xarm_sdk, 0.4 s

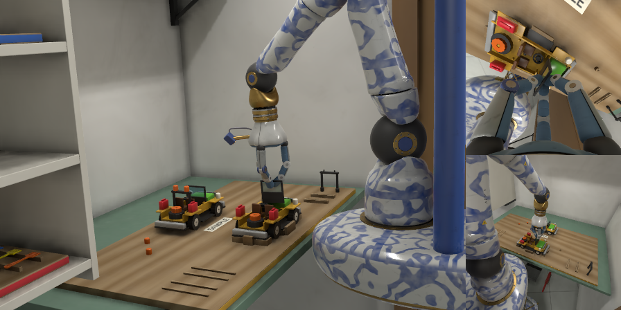R 370 -47 125, -6 1 -100, -3 -100 -1, 0, tips 0 -9 146, 6 3 145, -5 4 146. Base. Camera -203 1212 471, 46 -86 -20, -89 -46 -6
arm.set_servo_cartesian([370.4, -47.0, 124.9, -179.5, 3.3, -1.7])
arm.set_gripper_position(0)
arm.move_thumb(0.0, -9.1, 145.9)
arm.move_index(5.8, 3.4, 145.5)
arm.move_middle(-5.1, 3.6, 145.7)
base.move(0.0, 0.0, 0.0)

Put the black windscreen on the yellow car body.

arm.set_servo_cartesian([375.2, -45.9, 114.1, -179.3, 6.1, -2.0])
arm.set_gripper_position(41)
arm.move_thumb(0.0, 5.6, 137.0)
arm.move_index(-12.8, -7.1, 131.8)
arm.move_middle(12.8, -7.0, 132.2)
base.move(0.1, 0.0, 0.0)
